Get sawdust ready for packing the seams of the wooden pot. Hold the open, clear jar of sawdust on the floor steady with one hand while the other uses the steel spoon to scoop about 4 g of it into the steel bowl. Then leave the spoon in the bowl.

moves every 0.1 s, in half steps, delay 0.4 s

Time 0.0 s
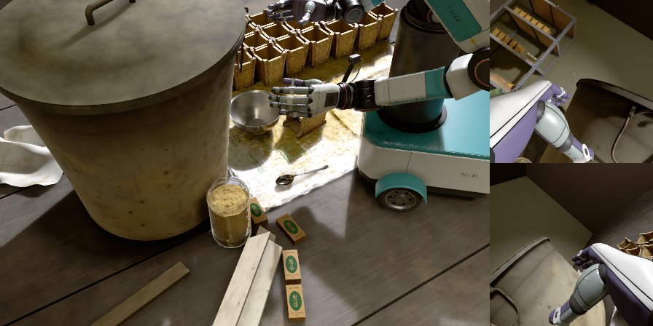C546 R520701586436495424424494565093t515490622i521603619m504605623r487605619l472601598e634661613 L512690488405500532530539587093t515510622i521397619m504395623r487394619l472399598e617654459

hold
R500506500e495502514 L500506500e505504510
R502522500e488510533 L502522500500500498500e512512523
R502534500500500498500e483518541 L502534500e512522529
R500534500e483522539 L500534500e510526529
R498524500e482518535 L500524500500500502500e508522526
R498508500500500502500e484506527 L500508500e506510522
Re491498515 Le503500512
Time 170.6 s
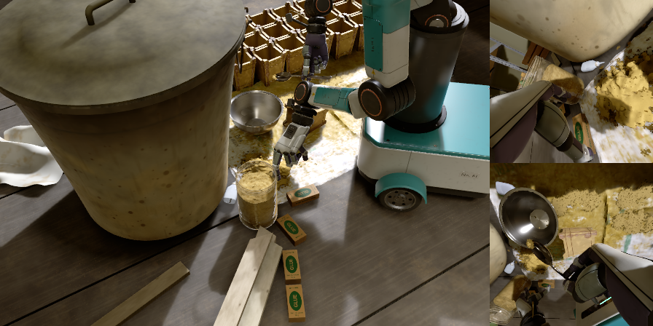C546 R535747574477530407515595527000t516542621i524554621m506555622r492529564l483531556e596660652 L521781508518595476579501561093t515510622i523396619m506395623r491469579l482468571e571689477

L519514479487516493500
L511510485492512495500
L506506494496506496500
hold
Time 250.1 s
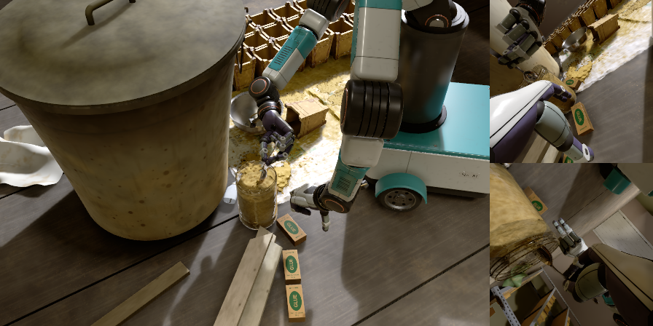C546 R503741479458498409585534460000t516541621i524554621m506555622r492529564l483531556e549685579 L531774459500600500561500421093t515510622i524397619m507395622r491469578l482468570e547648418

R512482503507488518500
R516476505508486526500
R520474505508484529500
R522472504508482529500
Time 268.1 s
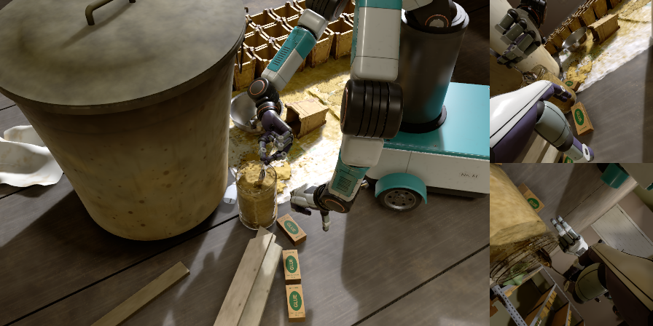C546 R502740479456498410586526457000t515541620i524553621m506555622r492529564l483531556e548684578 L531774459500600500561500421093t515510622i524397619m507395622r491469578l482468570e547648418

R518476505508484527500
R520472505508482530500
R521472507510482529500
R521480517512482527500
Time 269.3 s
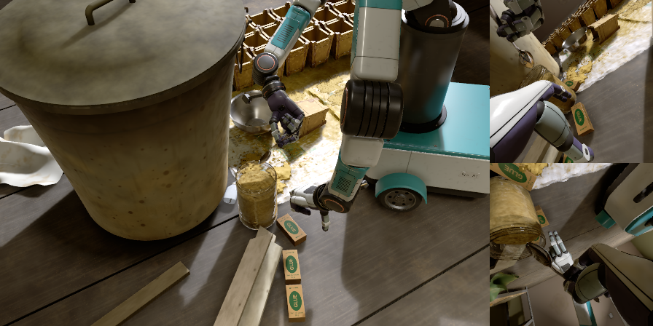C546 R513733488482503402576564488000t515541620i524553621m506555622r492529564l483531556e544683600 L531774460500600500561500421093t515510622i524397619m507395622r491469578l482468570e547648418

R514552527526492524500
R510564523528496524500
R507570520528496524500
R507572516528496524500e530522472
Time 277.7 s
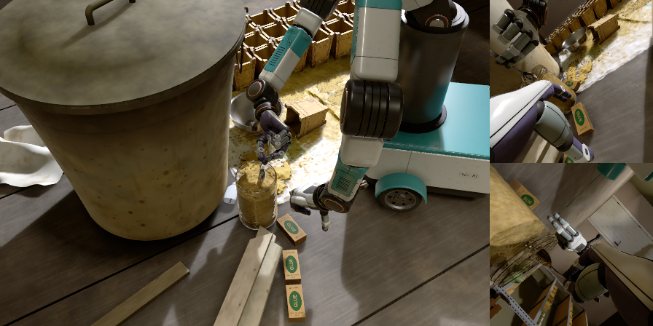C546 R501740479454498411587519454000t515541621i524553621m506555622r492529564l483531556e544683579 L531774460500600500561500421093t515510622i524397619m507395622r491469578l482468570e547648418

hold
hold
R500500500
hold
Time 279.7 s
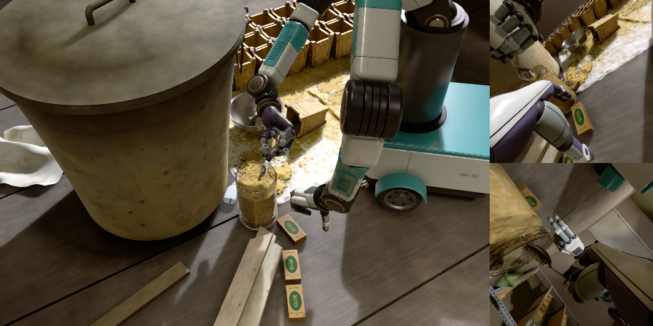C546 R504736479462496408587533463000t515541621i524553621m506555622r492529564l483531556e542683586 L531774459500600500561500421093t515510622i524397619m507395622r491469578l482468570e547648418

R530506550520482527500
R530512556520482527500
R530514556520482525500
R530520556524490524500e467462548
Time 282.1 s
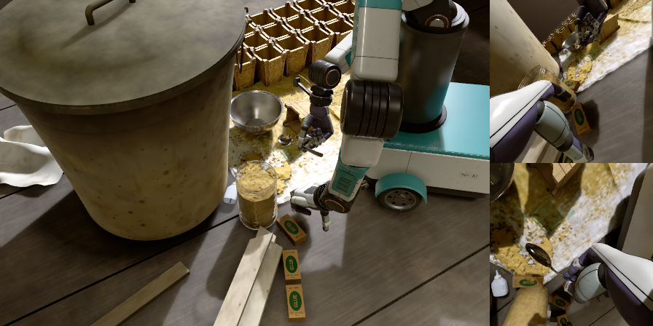C546 R530771519443553437553582522000t515541621i524553621m506555622r492529564l483531556e601688586 L531774459500600500561500421093t515510622i524397619m507395622r491469578l482468570e547648418

R498540494502492498500e455504489
R495520486500482498500e460504499
R492504478500472500500e457504511
R492500474500466500500e449504518
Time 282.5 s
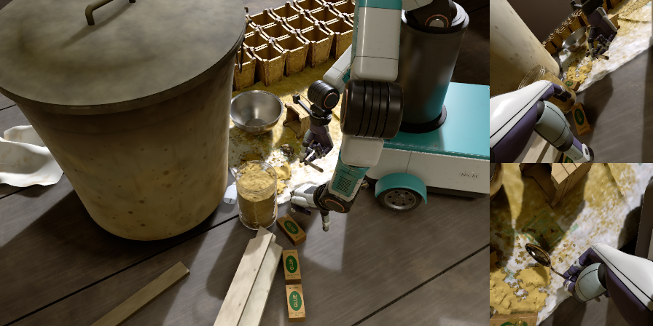C546 R532789523447565445556575536000t515541621i524553621m506555622r492529564l483531556e593689576 L531774459500600500561500421093t515510622i524397619m507395622r491469578l482468570e547648418

R490500473500464500500e441502514
R490500473500464500500e440500506
R488498469500466500500e443496494
R483498463500470500500e442490478
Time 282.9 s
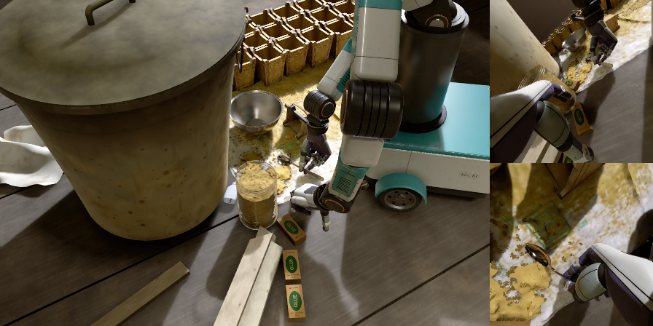C546 R531796520455567440551574544000t515541621i524553621m506555622r492529564l483531556e583690576 L531774459500600500561500421093t515510622i524397619m507395622r491469578l482468570e547648418

R481498455500476498500e441486462
R479498455500480498500e442480450
R477498457500482500500e446476446
R480498465500484500500e456474445
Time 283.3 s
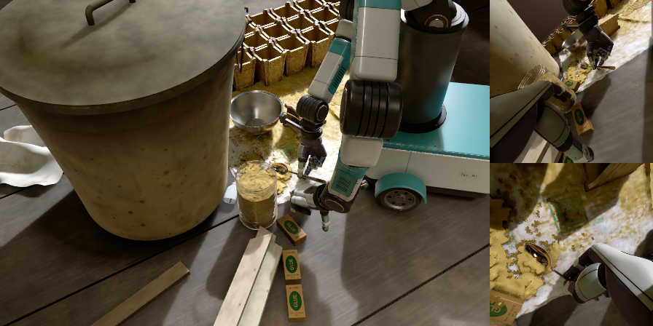C546 R529796514473567431537574556000t515541621i524553621m506555622r492529564l483531556e571690577 L531774460500600500561500421093t515510622i524397619m507395622r491469578l482468570e547648418

R484500475498488500500e471476452
R493498486492496503500e491492485
R500498498486502503500e508510522
R502498502478504506500
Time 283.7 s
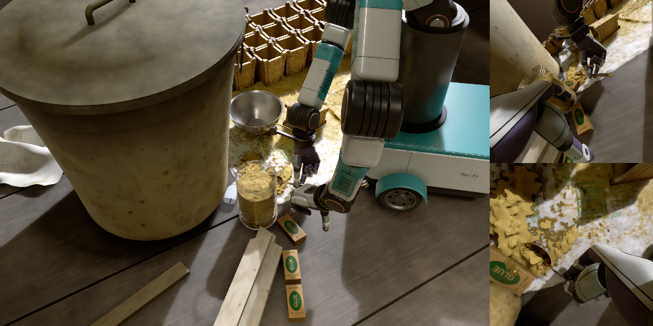C546 R525796504485567427528574562000t515541621i524553621m506555622r492529564l483531556e558686567 L531774459500600500561500421093t515510622i524397619m507395622r491469578l482468570e547648418

R504496502472506508500
R504496502471506510500
R502494504469506514500
R502492502471506516500
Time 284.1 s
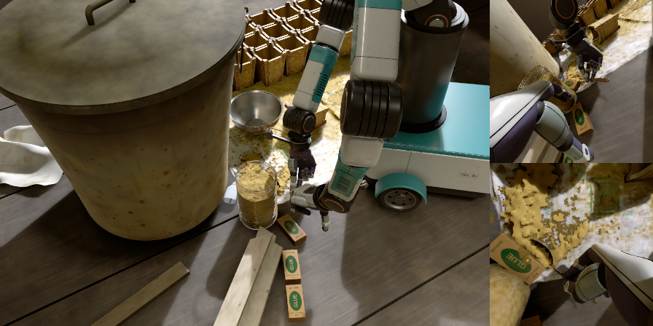C546 R523796500487564424524576560000t515541621i524553621m506555622r492529564l483531556e555684563 L531774460500600500561500421093t515510622i524397619m507395622r491469578l482468570e547648418

R502492502473506518500
R502490502477504518500
R504486502483502517500
R502480504483502517500
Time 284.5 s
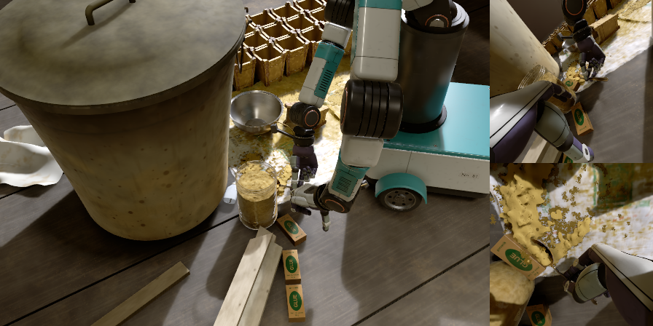C546 R524795501479543412520590539000t515541621i524553621m506555622r492529564l483531556e561687572 L531774460500600500561500421093t515510622i524397619m507395622r491469578l482468570e547648418

R504472506481502519500
R503464510483502521500
R505454518491498517500
R511444519497496508500e532506590
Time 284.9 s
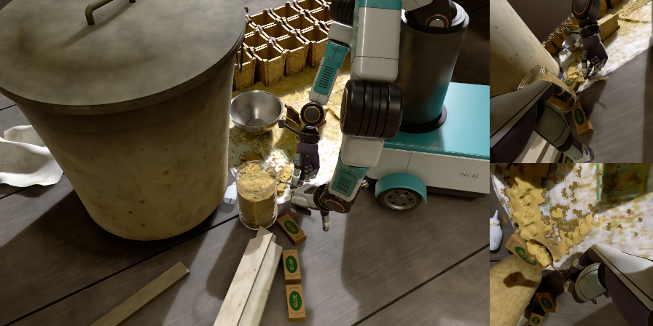C546 R524792501471525407509597523000t515541621i524553621m506555622r492529564l483531556e565689575 L531774459500600500561500421093t515510622i524397619m507395622r491469578l482468570e547648418

R517438519496494504500e538500584
R517434519496494502500e555496562
R513442519e555494542
R507458514498498502500e538496527
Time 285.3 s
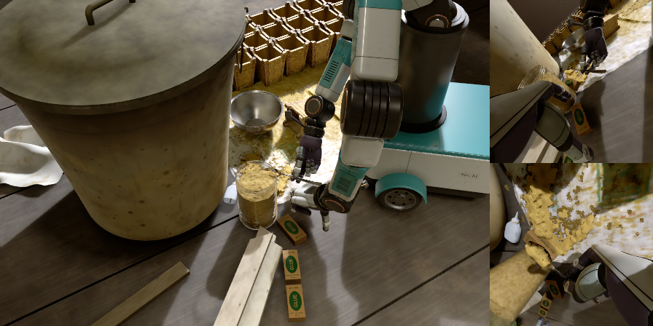C546 R524784503468511406496599513000t515541621i524553621m506555622r492529564l483531556e575691582 L531774459500600500561500421093t515510622i524397619m507395622r491469578l482468570e547648418

R505476508e517498515
hold
hold
hold
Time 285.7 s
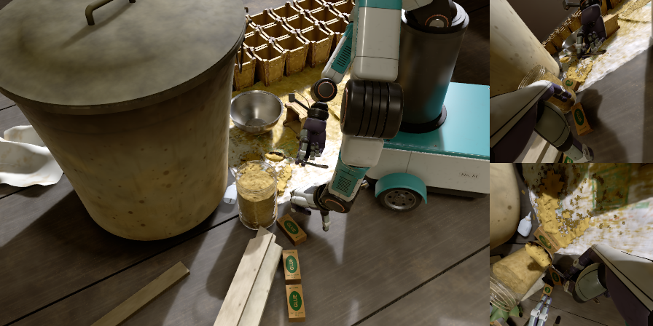C546 R528771507472509405494599511000t515541621i524553621m506555622r492529564l483531556e586690596 L531774460500600500561500421093t515510622i524397619m507395622r491469578l482468570e547648418

hold
hold
hold
R498498500
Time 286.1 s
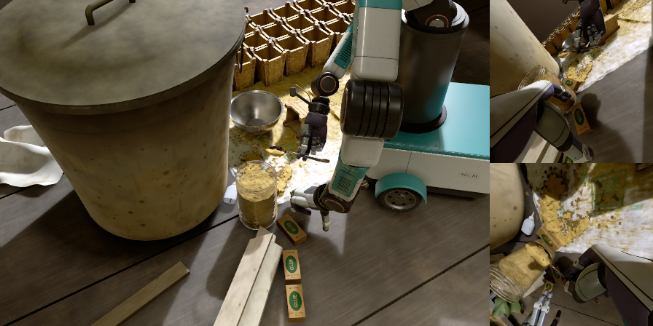C546 R528768509472508404494599511000t515541621i524553621m506555622r492529564l483531556e588690598 L531774459500600500561500421093t515510622i524397619m507395622r491469578l482468570e547648418

hold
hold
hold
hold
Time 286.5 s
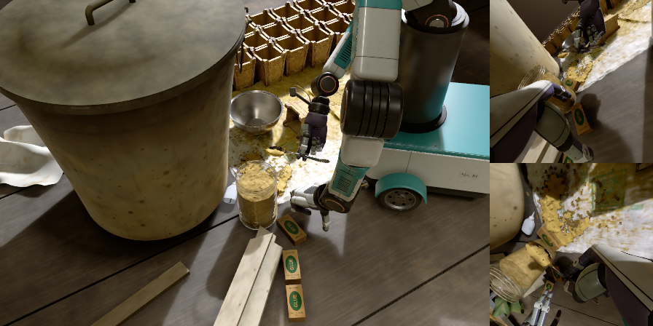C546 R528768508472508404493599510000t515541621i524553621m506555622r492529564l483531556e588690598 L531774460500600500561500421093t515510622i524397619m507395622r491469578l482468570e547648418

hold
hold
hold
Rt502512495m500497499
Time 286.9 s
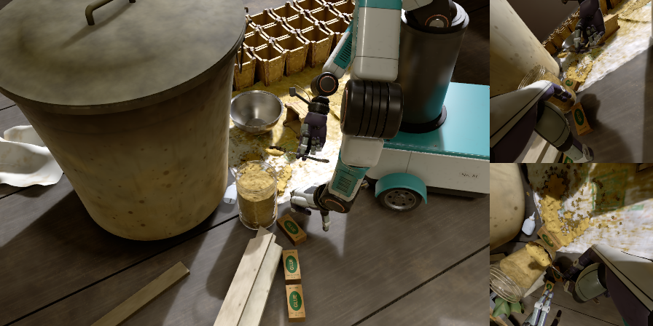C546 R528768508472508404493599510000t515541621i524553621m506555622r492529564l483531556e588690598 L531774460500600500561500421093t515510622i524397619m507395622r491469578l482468570e547648418

hold
hold
hold
hold
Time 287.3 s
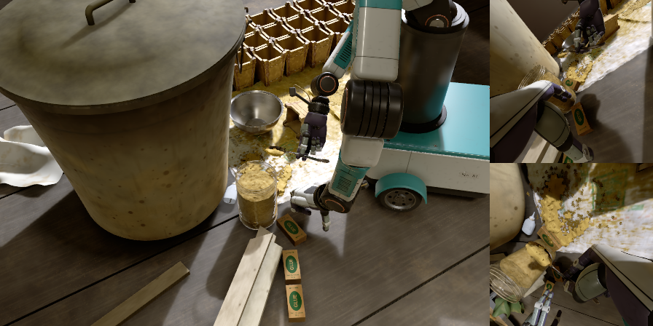C546 R528768508472508404493599510000t515541621i524553621m506555622r492529564l483531556e588690598 L531774459500600500561500421093t515510622i524397619m507395622r491469578l482468570e547648418

hold
hold
hold
hold
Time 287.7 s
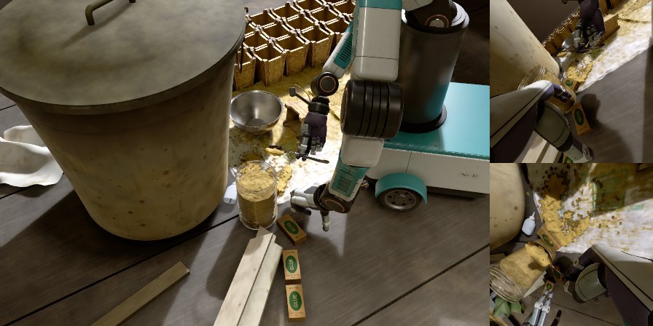C546 R528768508472508404493599510000t515541621i524553621m506555622r492529564l483531556e588690598 L531774459500600500561500421093t515510622i524397619m507395622r491469578l482468570e547648418

hold
hold
R493482488502498500500
R486462475502496498500
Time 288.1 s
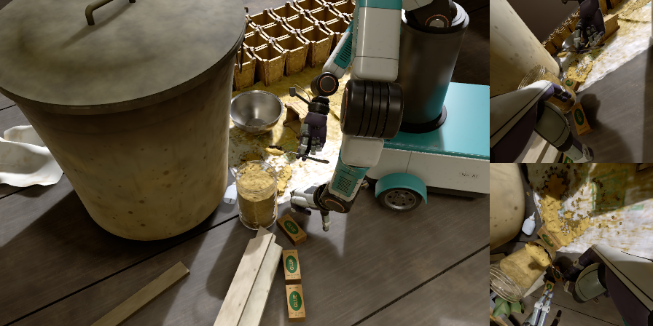C546 R528768508472508404493599510000t515541621i524553621m506555622r492529564l483531556e588690598 L531774459500600500561500421093t515510622i524397619m507395622r491469578l482468570e547648418

R477446462504494496500
R475438454503494492500
R472436446501496488500
R476444440499496482500e475504458
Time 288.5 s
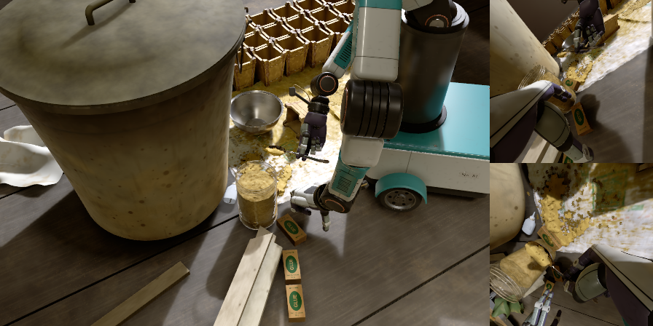C546 R528768508473509404493599511000t515541621i524553621m506555622r492529564l483531556e589690597 L531774459500600500561500421093t515510622i524397619m507395622r491469578l482468570e547648418

R477456435494496476500
R481466433492498471500
R483472431490500467500e441500458
R483476435487502465500e424498475
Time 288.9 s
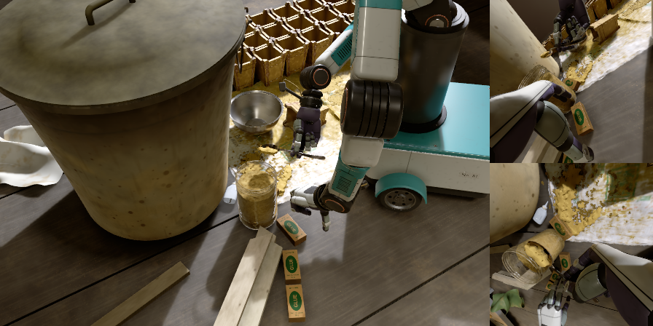C546 R523754498477512403499599513000t515541621i524553621m506555622r492529564l483531556e591690589 L531774459500600500561500421093t515510622i524397619m507395622r491469578l482468570e547648418

R483484455487504465500e425496493
R482488475488506467500e436496505
R483494493486508469500e445496514
R484494501486508469500e451494518
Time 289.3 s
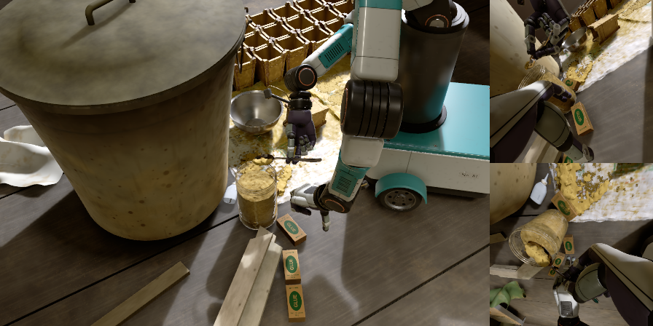C546 R518746483481511402521598507000t515541621i524553621m506555622r492529564l483531556e581691579 L531774460500600500561500421093t515510622i524397619m507395622r491469578l482468570e547648418

R484496505486510467500e455492517
R484496505486510467500e459492513
R484496505486510469500e465492509
R482494503484510469500e466492504
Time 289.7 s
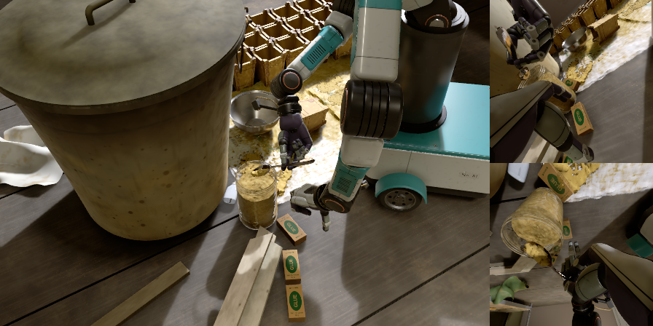C546 R514743476479506403545589496000t515541621i524553621m506555622r492529564l483531556e566690579 L531774460500600500561500421093t515510622i524397619m507395622r491469578l482468570e547648418

R482494503484510469500e468492502
R484494503486510469500e470492500
R484494503486510469500e474490498
R484494503486510469500e475490494
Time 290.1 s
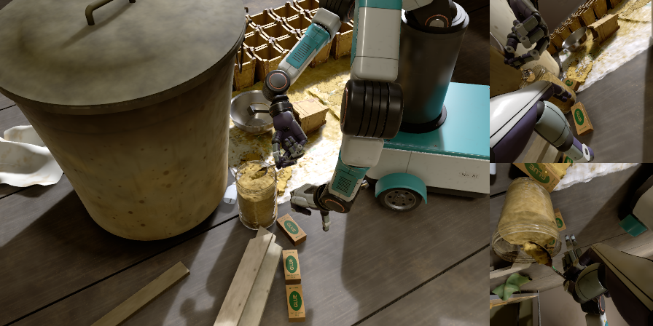C546 R511742477472502404565574483000t515541621i524553621m506555622r492529564l483531556e557688582 L531774459500600500561500421093t515510622i524397619m507395622r491469578l482468570e547648418

R484494503486510469500e483494487
R484494503486510469500
R484494503486510471500
R488496503488508475500
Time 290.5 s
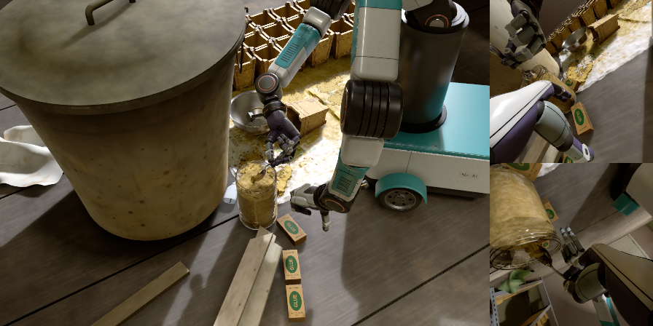C546 R506741478464499407578554469000t515541621i524553621m506555622r492529564l483531556e551686582 L531774459500600500561500421093t515510622i524397619m507395622r491469578l482468570e547648418

R492496501491506481500
R496496500495504488500
R500494502500498500500
R506488502503492512500
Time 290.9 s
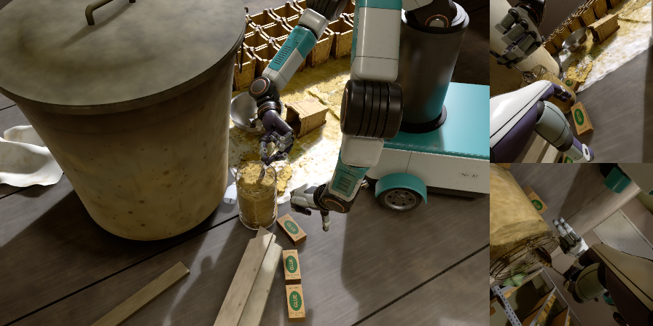C546 R502740479457498410586531458000t515541621i524553621m506555623r492529564l483531556e549685579 L531774460500600500561500421093t515510622i524397619m507395622r491469578l482468570e547648418

R512482503505488520500
R516478505508486524500
R520472505508484528500m500495498
R521472507508482529500
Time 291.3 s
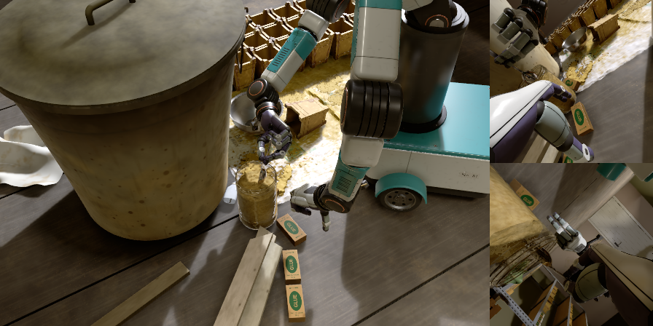C546 R501740479455499411587521456000t515541621i524553621m506555623r492529564l483531556e548684577 L531774460500600500561500421093t515510622i524397619m507395622r491469578l482468570e547648418

R521478513510482527500
R522486521512482527500
R525498534514482527500
R527506546518484525500 L500498502
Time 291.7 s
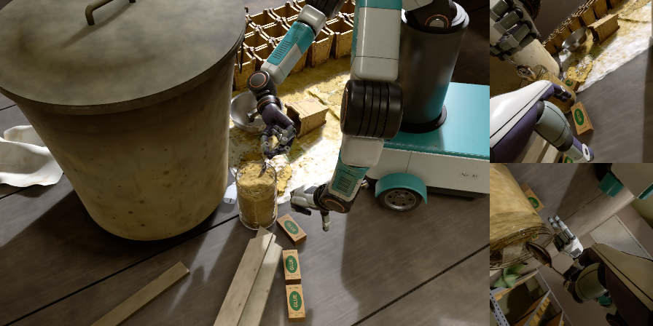C546 R505735480465496407586538466000t515541621i524553621m506555623r492529564l483531556e548685585 L531774459500600500561500421093t515510622i524397619m507395622r491469578l482468570e547648418

R528510552520484525500e486486563 L499500516496494502500
R528510554518484523500e486484559 L498500532492488507500
R526512558518486523500e492484559 L500500550491482509500
R529512562518486525500 L496500560487478511500
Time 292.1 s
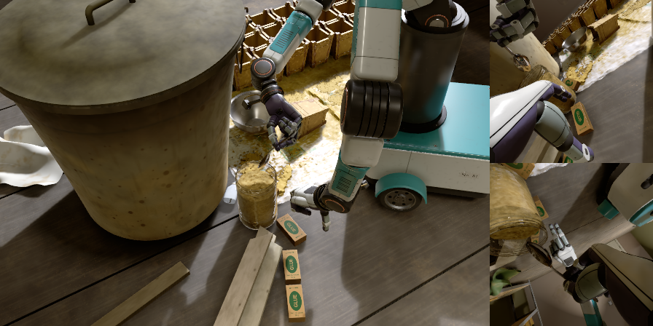C546 R510732483477498403580556480000t515541621i524553621m506555623r492529564l483531556e546684595 L531774459500600500561500421093t515510622i524397619m507395622r491469578l482468570e547648418

R527512574516490525500 L497502568485476511500
R526512586514494523500 L497502572483474511500
R525512590512498521500 L497502572483474513500
R523512591509500519500e534474576 L497504572483474513500e524556550
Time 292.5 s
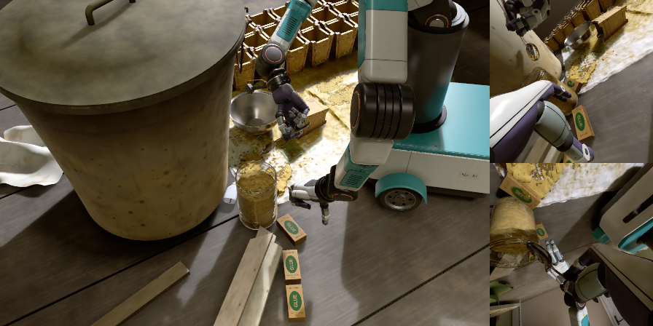C546 R517735496489510401568573500000t515541621i524553621m506555623r492529564l483531556e544681608 L530774466496600496568499426093t515510622i524397619m507395622r491469578l482468570e554651419

R521512593507500520500e535470574 L491506573483474511500
R521512593507502520500e541468571 L479508572481476511500
R521512593507502518500 L461516565479480514500
R521512593507502520500 L442526556477484514500
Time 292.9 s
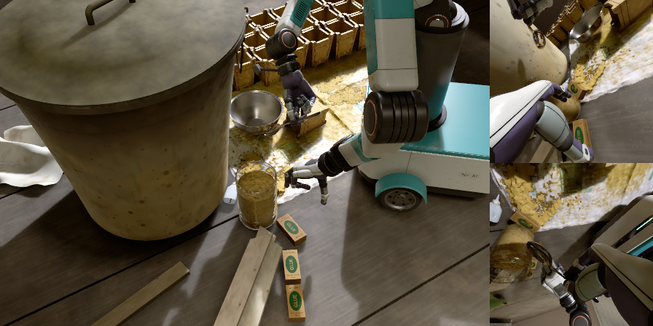C546 R523738514491520402553584512000t515541621i524553621m506555623r492529564l483531556e549677624 L529775481490598483581498441093t515510622i524397619m507395622r491469578l482468570e562661426

R521514593507502520500 L427532539479488514500
R521512593507502520500 L421534524481494511500
R521512593507502520500e542456551 L425532513482498507500
R521512593509502517500e537454545 L435526511486500505500
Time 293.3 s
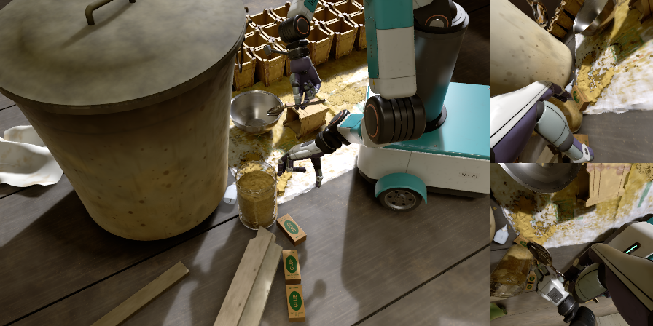C546 R527741535487524404541590517000t515541621i524553621m506555622r492529564l483531556e558670640 L524777496485593466590499457093t515510622i524397619m507395622r491469578l482468570e566675442

R518512585507502518500e537458537 L450518506490500505500
R517510573505502516500e532464528 L468512502494500504500
R514508553505500512500e522474521 L486506501496500502500
R508504533505500508500
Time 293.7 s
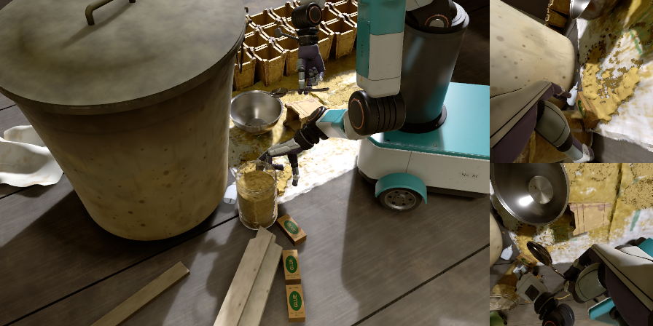C546 R532744556481527406527594522000t515541621i524553621m506555622r492529564l483531556e569661652 L508784502480585452593500462093t515510622i524397619m507395622r491469578l482468570e560685460

R503502516
R501498508
hold
hold
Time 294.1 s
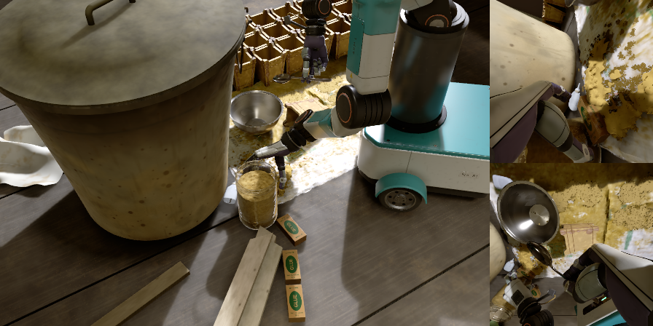C546 R535747572478529407517595526000t515541621i524553621m506555622r492529564l483531556e575653659 L500787502478582447593500463093t515510622i524397619m507395622r491469578l482468570e556687466

R500500498
hold
hold
hold
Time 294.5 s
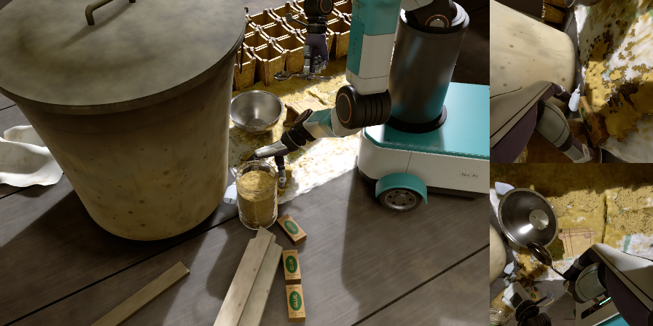C546 R536747574477530407516595527000t515541621i524553621m506555622r492529564l483531556e576652660 L500787503478582447593500462093t515510622i524397619m507395622r491469578l482468570e556687466

hold
hold
hold
hold
